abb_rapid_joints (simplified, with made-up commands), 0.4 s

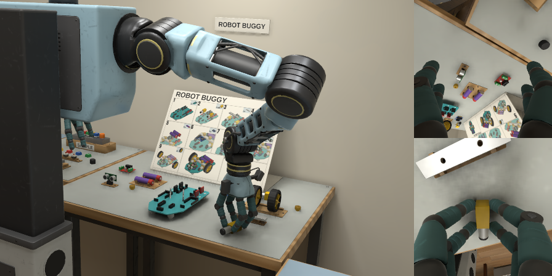R joints 17 82 -61 123 -125 59 -21, 289 -327 23, 0 1 -100, -35 -94 -1, 17, tips 19 -17 131, 19 16 132, -19 16 132, -19 -16 132. L joints 79 79 -103 124 -102 58 76, 390 258 130, 12 -22 -97, 87 49 0, 112, tips 19 66 131, 19 -66 131, -19 -66 131, -19 66 131. Torso joints 781. Base. Camera -739 -737 534, 87 42 -25, 45 -89 4
T_ROB_R: MoveAbsJ [16.6,81.6,-61.1,123.1,-124.5,59.5,-21.0], v10, fine, tool0;
T_ROB_R: g_MoveTo 16.6;
T_ROB_R: Set_thumb [18.6,-17.1,131.3];
T_ROB_R: Set_index [18.6,15.7,131.6];
T_ROB_R: Set_middle [-18.6,16.2,131.8];
T_ROB_R: Set_ring [-18.6,-16.2,131.8];
T_ROB_L: MoveAbsJ [79.4,78.5,-103.4,123.5,-101.8,57.6,75.9], v10, fine, tool0;
T_ROB_L: g_MoveTo 111.7;
T_ROB_L: Set_thumb [18.6,66.1,131.0];
T_ROB_L: Set_index [18.6,-66.1,131.1];
T_ROB_L: Set_middle [-18.6,-66.1,131.0];
T_ROB_L: Set_ring [-18.6,66.1,131.0];
Set_torso [780.8];
Set_base [0.0,0.0,0.0];

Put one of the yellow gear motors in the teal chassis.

T_ROB_R: MoveAbsJ [16.7,81.9,-61.0,123.2,-124.3,59.5,-21.1], v10, fine, tool0;
T_ROB_R: g_MoveTo 0.0;
T_ROB_R: Set_thumb [18.6,1.9,122.7];
T_ROB_R: Set_index [18.6,-11.9,116.8];
T_ROB_R: Set_middle [-18.6,-12.2,116.0];
T_ROB_R: Set_ring [-18.6,12.1,116.0];
Set_base [-0.2,-0.1,0.0];
